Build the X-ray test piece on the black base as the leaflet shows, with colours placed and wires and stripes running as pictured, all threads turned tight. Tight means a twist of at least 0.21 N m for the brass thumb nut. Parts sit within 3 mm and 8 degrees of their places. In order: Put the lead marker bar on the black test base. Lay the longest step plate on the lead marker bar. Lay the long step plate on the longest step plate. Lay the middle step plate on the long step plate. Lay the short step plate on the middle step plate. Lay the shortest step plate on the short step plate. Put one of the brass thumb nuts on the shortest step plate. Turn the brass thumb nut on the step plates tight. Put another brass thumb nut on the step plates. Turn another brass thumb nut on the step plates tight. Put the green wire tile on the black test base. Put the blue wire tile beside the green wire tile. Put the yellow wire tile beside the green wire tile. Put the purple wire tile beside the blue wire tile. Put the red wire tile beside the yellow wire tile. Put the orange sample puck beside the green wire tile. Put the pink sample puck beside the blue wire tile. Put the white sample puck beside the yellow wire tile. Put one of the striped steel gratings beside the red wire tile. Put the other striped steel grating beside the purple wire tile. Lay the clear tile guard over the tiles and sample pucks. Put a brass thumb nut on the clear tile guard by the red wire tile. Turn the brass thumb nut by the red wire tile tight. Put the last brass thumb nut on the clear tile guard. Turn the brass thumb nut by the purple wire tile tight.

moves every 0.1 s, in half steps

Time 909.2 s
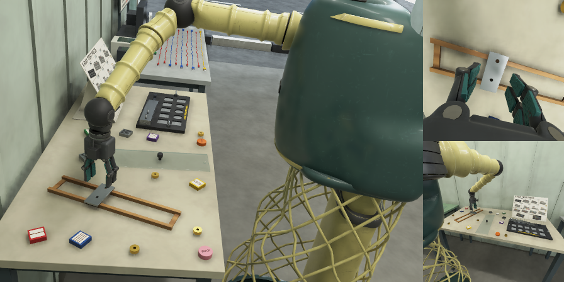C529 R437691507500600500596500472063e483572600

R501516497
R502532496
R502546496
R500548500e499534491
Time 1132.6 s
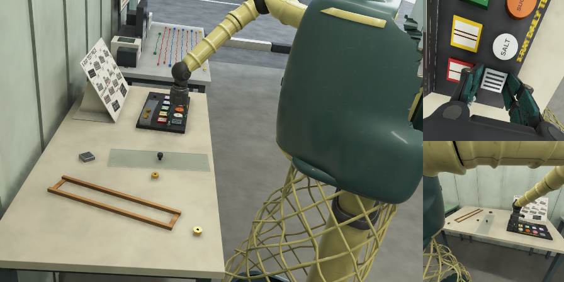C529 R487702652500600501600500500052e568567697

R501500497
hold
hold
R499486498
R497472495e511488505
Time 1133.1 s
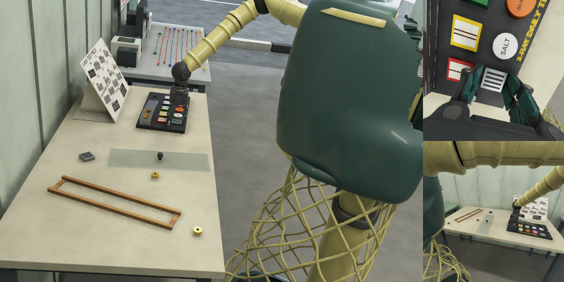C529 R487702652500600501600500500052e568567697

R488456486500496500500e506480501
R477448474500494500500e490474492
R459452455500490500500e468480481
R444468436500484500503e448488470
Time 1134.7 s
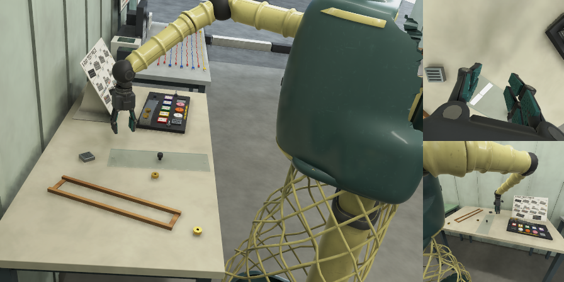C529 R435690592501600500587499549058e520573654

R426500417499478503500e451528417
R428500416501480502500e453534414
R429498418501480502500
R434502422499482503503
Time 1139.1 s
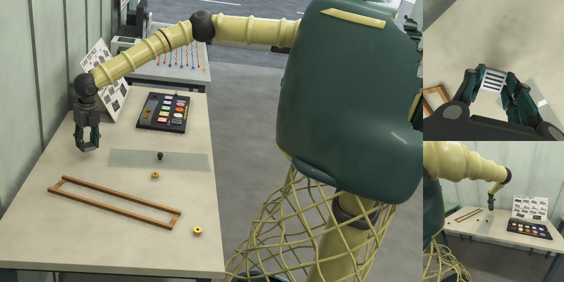C529 R410693565499600500574501567044e504587621

R524430546499520498500e520444564
R534450571497530499500e530450579
R546472588497538499500e537462589
R550488597497542499500e541470591
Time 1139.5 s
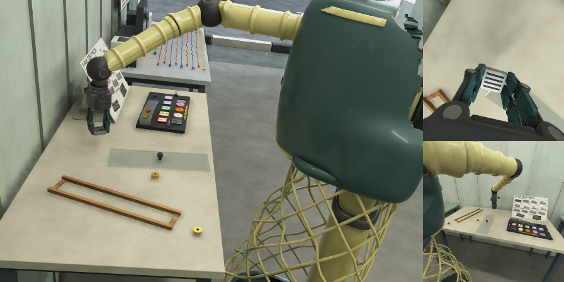C529 R417684578499600500586501551044e510576637

R552498600499542498500e546474585
R553498602499544498500e549474583
R552498600497544499500e554478582
R553498602497544499500e556478578
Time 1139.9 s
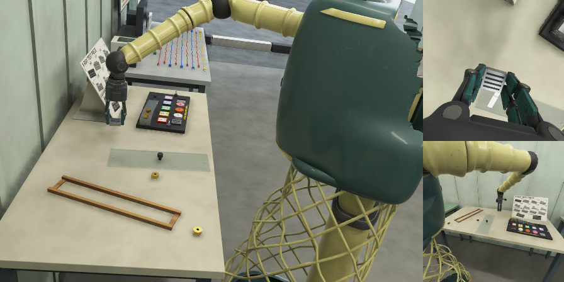C529 R429684602498600498599502517044e521570655

R553500602499544498500e557480572
R550498601500542500500e555482566
R551498599500542500500e560486566
R552498598497544499500
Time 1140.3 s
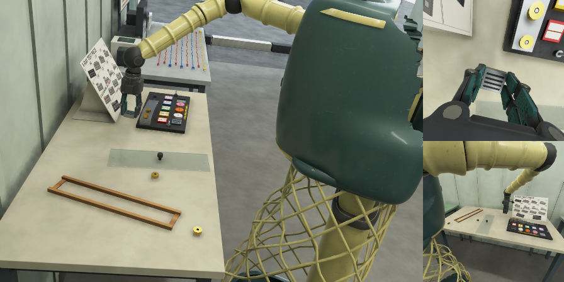C529 R440684624497600498599503484044e534567671

R552498600497544499500
R552498600497542499500e566486557
R551498599497542499500e567494556
R551500599499544498500e566492550
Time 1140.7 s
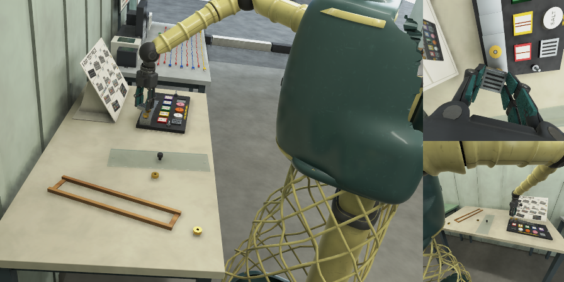C529 R451684646496600497588502453044e548564684

R551498599499544498500e565490545
R552498598497542499500e567494544
R551498599497542499500e567496541
R551498599497542499500e565502538
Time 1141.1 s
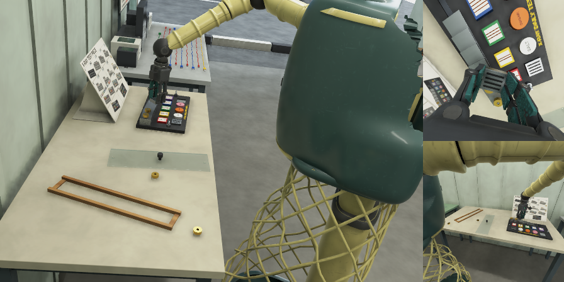C529 R461684665495600496572501430044e562562693

R552498600499542498500e565502535
R553498599498544497500
R552498598496544498500
R550496597497542499500e561500526
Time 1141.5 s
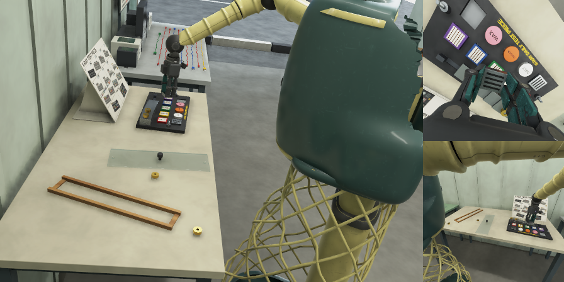C529 R472684687495600495545498411044e576562700

R550498597497542499500e560506524
R550502597499542498500e558508521
R548506591499538498500
R539516575499532498500
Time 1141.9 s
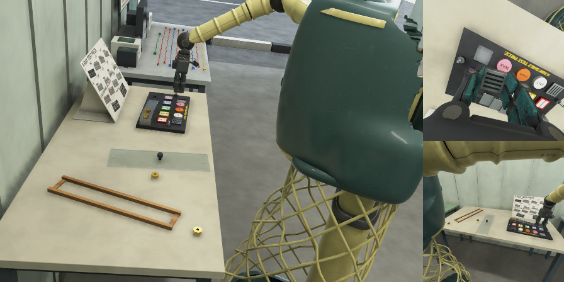C529 R484685711494600494513495401044e588564705

R530528557499526498500
R522538539500518500500
R513542523500512500500
R507534510e493524500
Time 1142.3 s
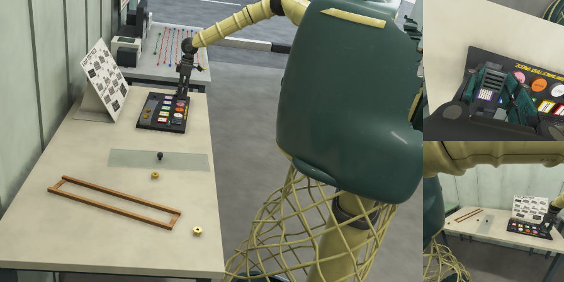C529 R487693718494600494501494400044e590568706

R501522502e497516499
hold
R501500497
hold
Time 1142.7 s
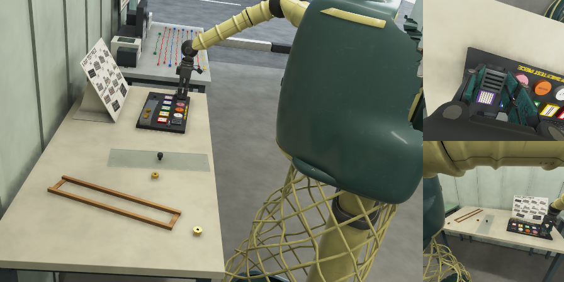C529 R488696719494600494500494400044e589570706

hold
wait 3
R499496496
hold
hold
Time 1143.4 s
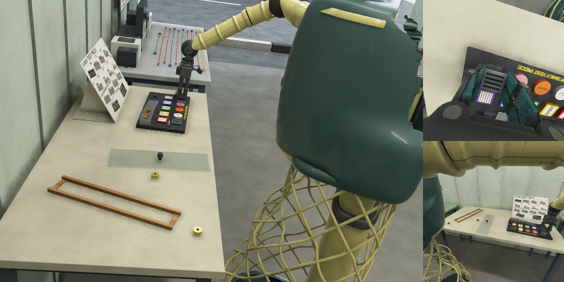C529 R488696718494600494501494400044e589570706

hold
R498504497
R497512495500502500500
R498516494
R499514496
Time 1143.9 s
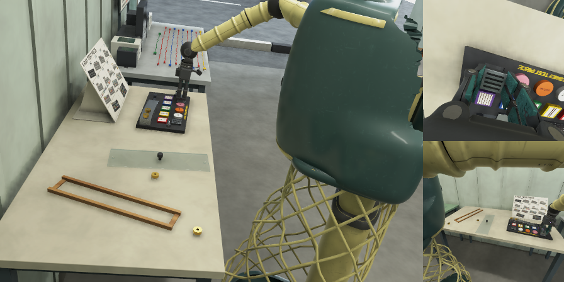C529 R487698718494600494500494400044e588571705

R501512497
R502508499
R503504501
R504500502
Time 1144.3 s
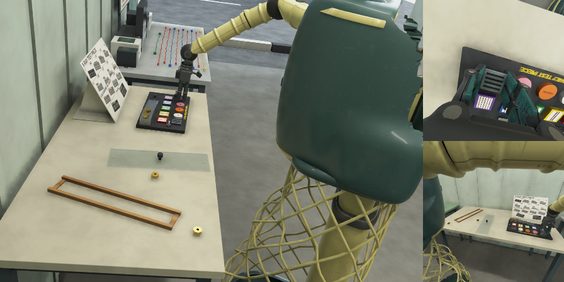C529 R487701718494600494500494400044e587573705

R501500502503500498500
R499502498505500497500
R497504495508500494500
R497504495509500492500
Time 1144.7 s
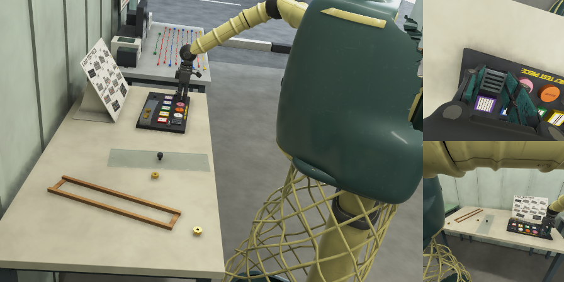C529 R487701718497600498500498400044e585572704

R497506495
hold
R499506498501500502500
hold
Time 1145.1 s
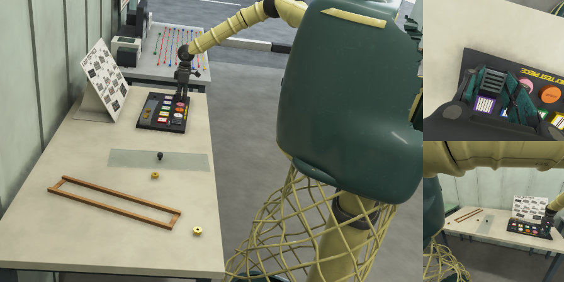C529 R487701718500600500500500400044e582571703

R499504498
R499498498
R499492498e515500504
R500488500496500508500e524508510
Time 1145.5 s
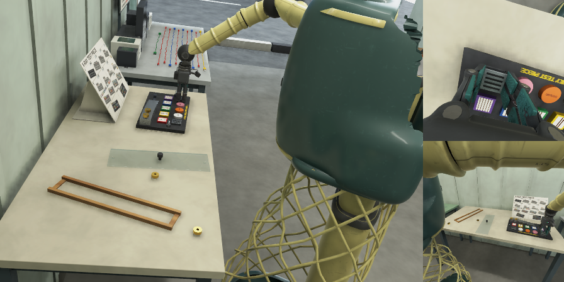C529 R487701718499600500500500400044e583571704

R501490502489500512500
R503498501490500510500
R502504499
R502506499
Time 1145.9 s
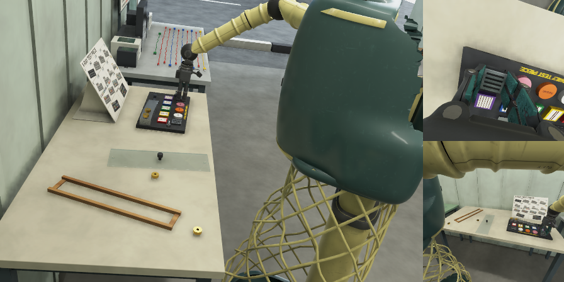C529 R487700718494600494500494400044e588573705

R501500502
R503498501503500498500
R502502499505500494500
R498504497509500492500
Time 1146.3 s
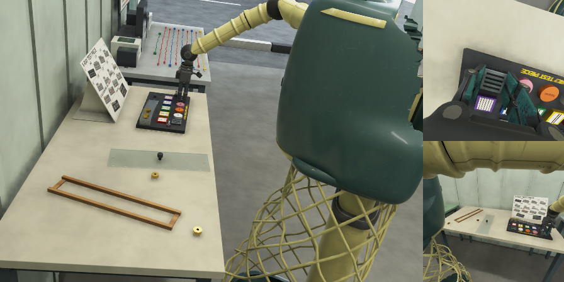C529 R488701718495600496500496400044e586573705

R495504496509500492500
R497500495505500494500
hold
hold
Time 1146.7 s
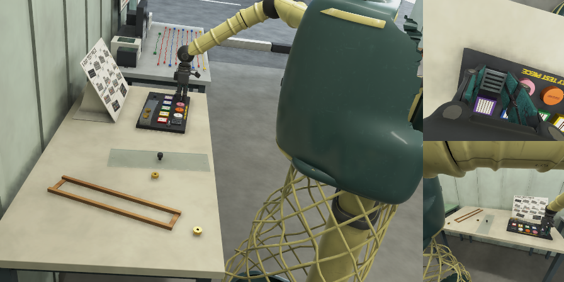C529 R487702718500600500500500400044e582572703

hold
R499500498500500500510
R499500498500500500508
R501498497
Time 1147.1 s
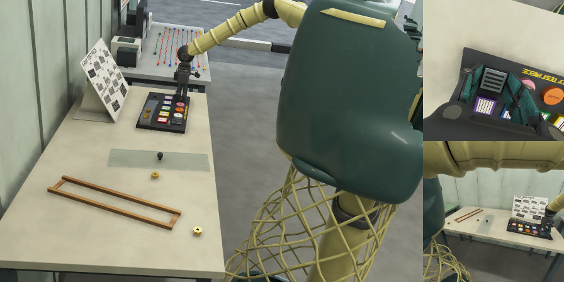C529 R487702718500600500500500400054e582572703

hold
hold
hold
R499486498
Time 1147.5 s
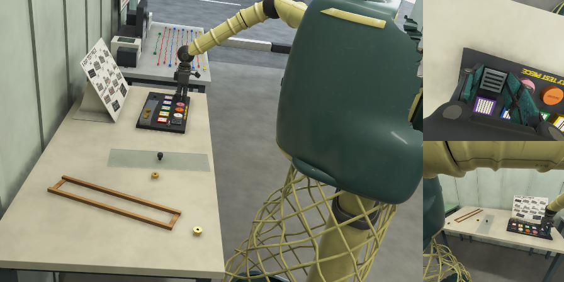C529 R487702718500600500500500400052e582572703

R499472496
R499456481500494500500
R497450463500488500500e515472504
R494456438500480500500e511472502
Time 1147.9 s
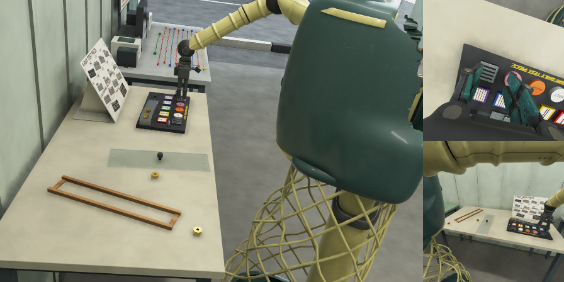C529 R487693712500600500506500400052e585567704

R492470418500472500497e498472497
R493486401500468500500e488478493
R491494392499464498500e479484490
R492498389499462498500e473490489
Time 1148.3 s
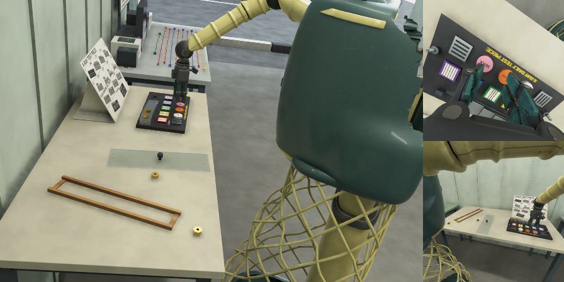C529 R485690694500600500527501404049e583561703

R490500390500462500500e467492487
R490500390500464500500e463494484
R491500388499464498497e458490481
R492498389499464498497e456490479
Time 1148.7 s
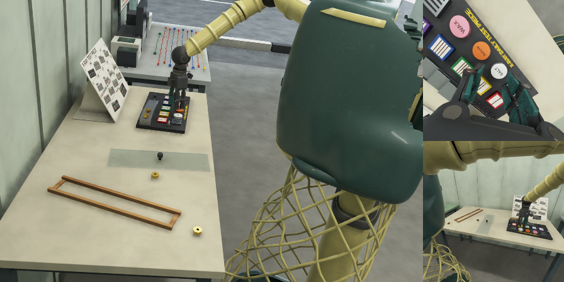C529 R483690667500600501556501417046e575559699

R492498389497462499500e453496477
R492500389498462501500e451498475
R492500389500464500500e445494470
R490500390500464500500e443496466
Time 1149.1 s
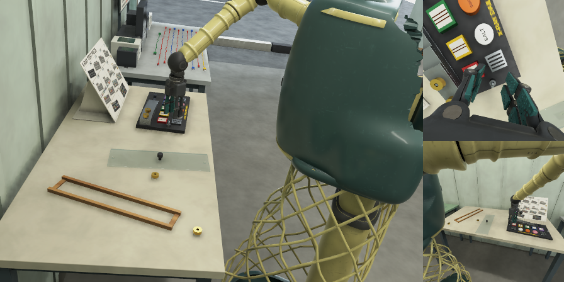C529 R482691646500600501574501433046e564558693

R489498389499462498500e442502465
R492500389499462498497e443500464
R492500389498464501500e439500457
R490500390498464501500e441498456
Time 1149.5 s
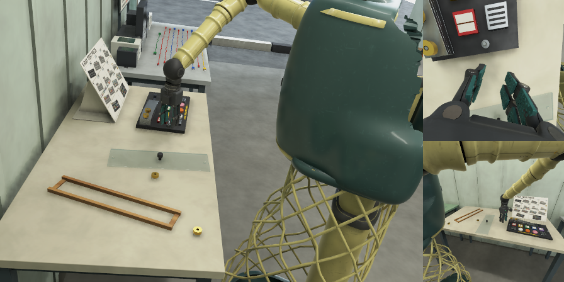C529 R480691619500600500591500460043e550558685

R490498390500462500500e436504449
R492500389500462500500e435506445
R492500389500464500500e436508442
R491500392500464500500e440504441
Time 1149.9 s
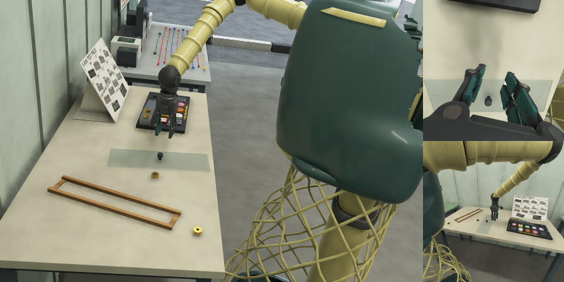C529 R478690596500600501599500487043e536558673

R492500396498464501497e444504439
R493498405497468499500e451506446
R493498422500474500500e459504451
R497500449500484500500e474508469
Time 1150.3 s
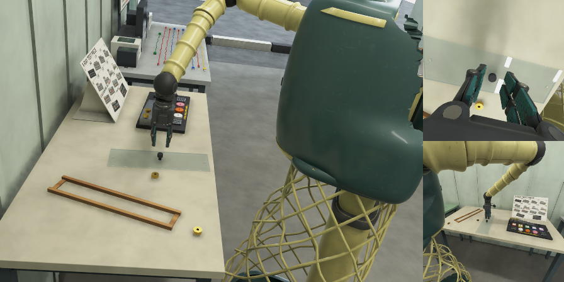C529 R477691577500600501600500509040e525559660

R498502470500490500500e487508485
R498498487e494498492
hold
hold
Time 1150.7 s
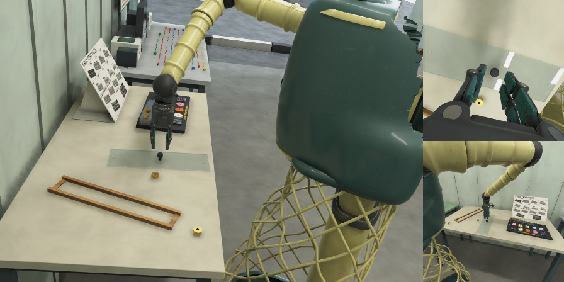C529 R477691574500600501599500512040e523560658

hold
R500500500
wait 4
R500500500
R501502502
hold
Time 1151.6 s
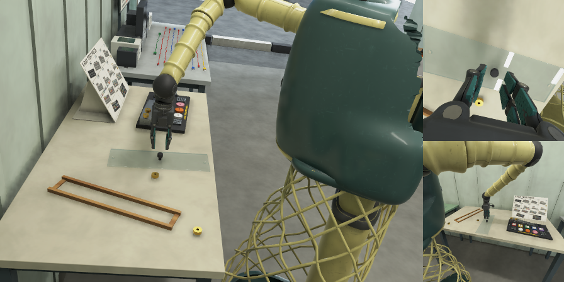C529 R477691575500600501599500512040e523560658

R500500500
hold
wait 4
R502516499
R504532499
